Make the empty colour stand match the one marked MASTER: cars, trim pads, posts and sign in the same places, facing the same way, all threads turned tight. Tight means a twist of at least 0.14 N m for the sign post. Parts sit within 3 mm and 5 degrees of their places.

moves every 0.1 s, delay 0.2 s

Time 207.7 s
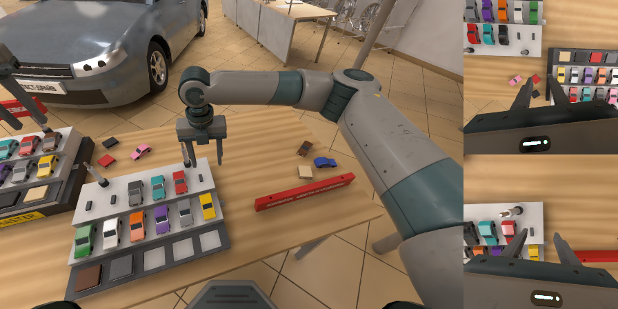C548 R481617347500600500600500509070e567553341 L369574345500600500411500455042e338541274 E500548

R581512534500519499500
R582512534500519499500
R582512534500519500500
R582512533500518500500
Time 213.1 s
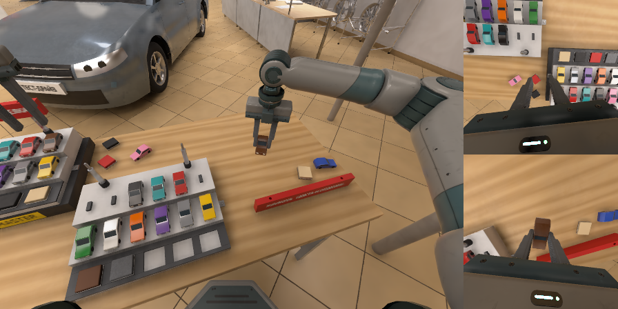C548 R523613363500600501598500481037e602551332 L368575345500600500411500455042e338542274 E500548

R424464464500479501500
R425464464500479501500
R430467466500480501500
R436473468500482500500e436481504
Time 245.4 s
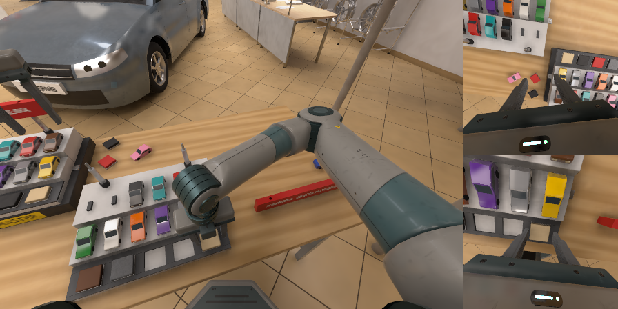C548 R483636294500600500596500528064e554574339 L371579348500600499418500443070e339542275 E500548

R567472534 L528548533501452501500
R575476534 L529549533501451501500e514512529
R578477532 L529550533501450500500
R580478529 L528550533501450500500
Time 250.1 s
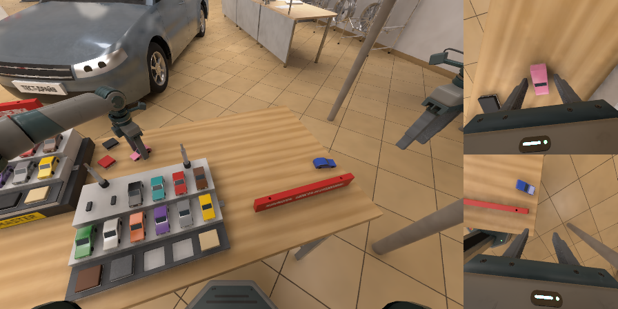C548 R627591342500600500596500528064e659548267 L399646385500600500577500437070e361568309 E500548

L499499499500501500460
L500499499500500500460
L500499499500500500463
hold
hold
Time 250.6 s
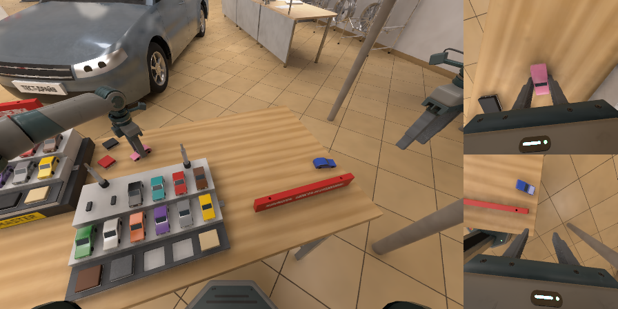C548 R627591342500600500596500528064e659548267 L399646385500600500577500436037e361568309 E500548

L500489497500499500500e499492500
L501478493500497500500
L503463481500492500500
L507452466500486499500
L512446451500479499500
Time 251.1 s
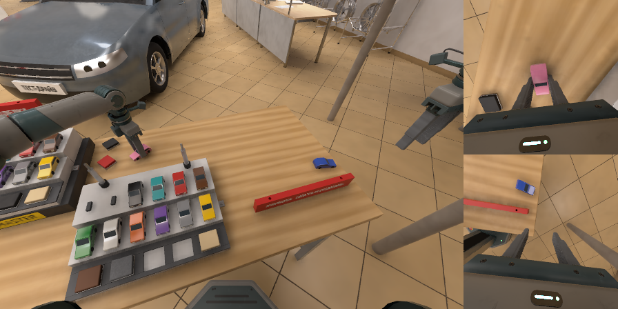C548 R627591342500600500596500528064e659548267 L399644384499600500578500437037e360566309 E500548

L517443440500474499500
L522443433499471500500
L526443430499470500500e482477477
L526444428498469499500e484477478
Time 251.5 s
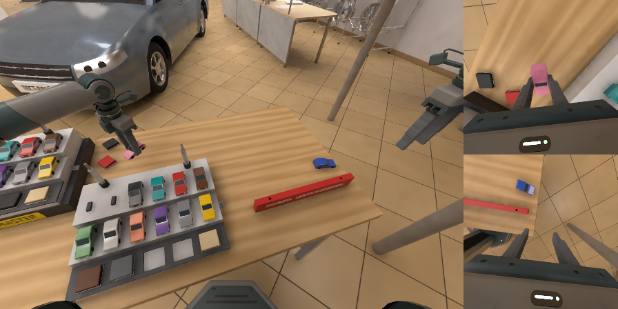C548 R627591342500600500596500528064e659548267 L402629372500600501588501453037e353560301 E500548

L522444427498468499500e484476478
L512444426498468499500
L501446426498469499500
R499499499 L489452431499472499500
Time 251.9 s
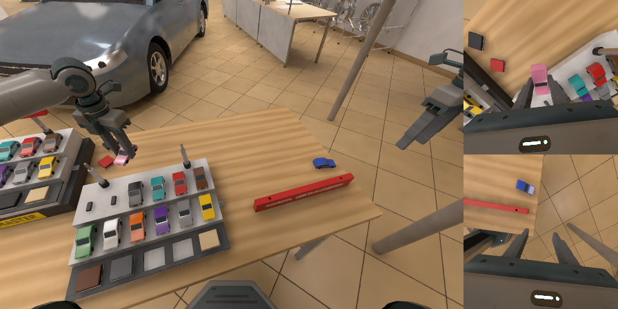C548 R627591342500600500596500528064e659548267 L410611350500600501599501485037e346553293 E500548

L481462439499475500500
L480483453498481500500
L483506467498486500500
L489534480
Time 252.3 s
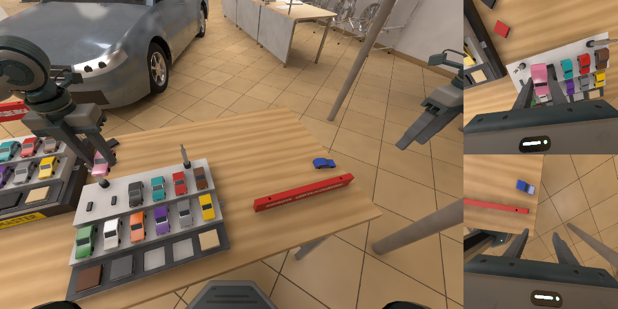C548 R627592342500600500596500528064e659548267 L408596329500600501599500516037e340547281 E500548

L493556489
L497570495
L498572497
L500562498
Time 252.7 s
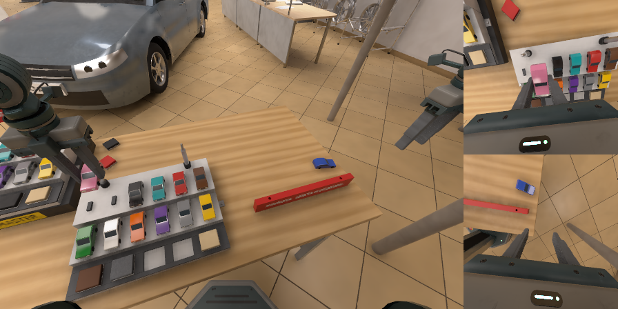C548 R627592342500600500596500528064e659548267 L404603321500600499596501528037e336549272 E500548

L500547498e499512497
L500528498e500506499
R500499499 Le500501500
hold
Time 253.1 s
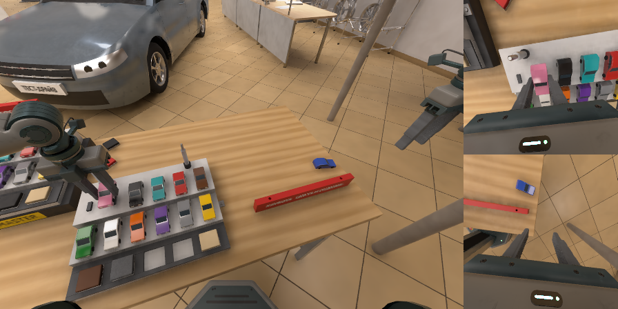C548 R627592342500600500596500528064e659548267 L404624321500600499596501528037e336556270 E500548

hold
hold
hold
hold
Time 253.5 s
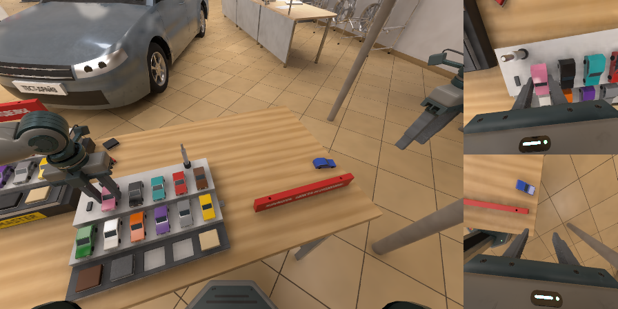C548 R627591342500600500596500528064e659548267 L403627320500600499596500528037e335556270 E500548

L500500500501499500500
L501501500
L501504500
L501505500
L500507499
L500507499
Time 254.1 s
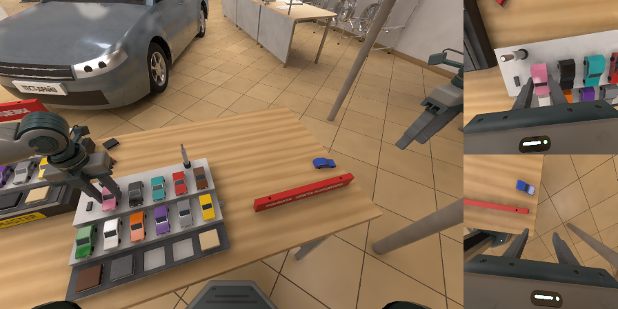C548 R627591342500600500596500528064e659548267 L404627321500600500596500529037e335556270 E500548

L499507499
L499506500
hold
L500501500
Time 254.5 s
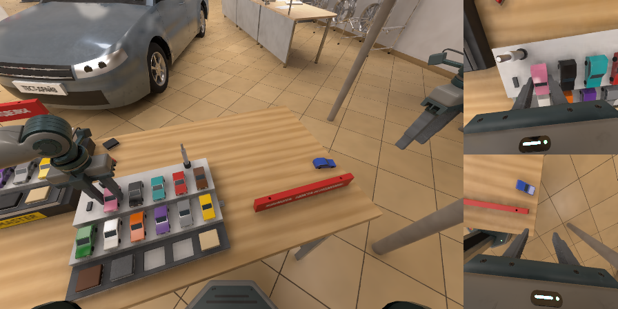C548 R627591343500600500596500528064e659548267 L404630321500600500596500529037e335557270 E500548

L500500500500500500515
hold
hold
hold
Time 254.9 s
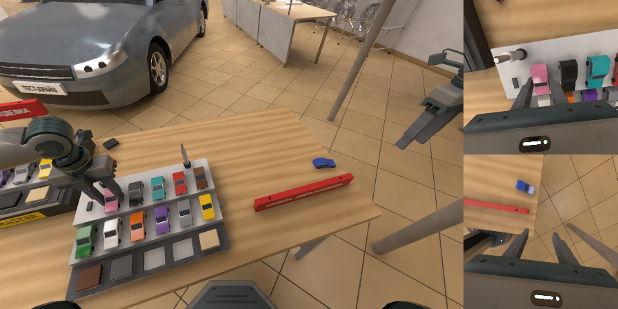C548 R627591343500600500596500528064e659548267 L404631321500600500596500529053e336557271 E500548

L500492499
L500484499
L500470499
L499458499
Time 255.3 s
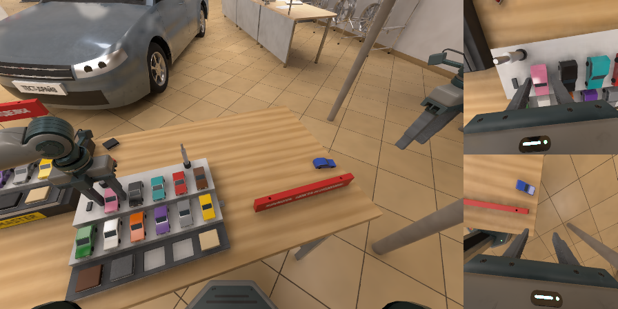C548 R627591342500600500596500528064e659548267 L404630321500600500596500529052e336557271 E500548

L500444499
L500436499
L500435499
L500441498
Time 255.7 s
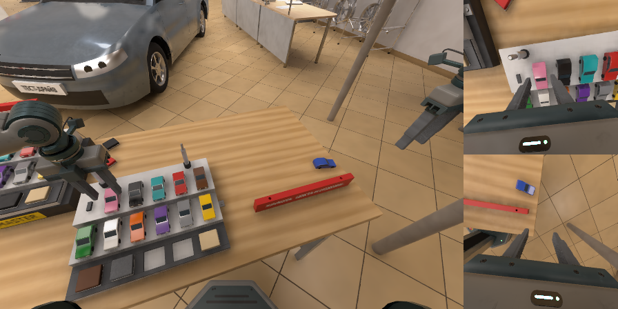C548 R627591342500600500596500528064e659548267 L404619321500600500596500529052e335554270 E500548

L500453498
L500465498
L500478499
hold
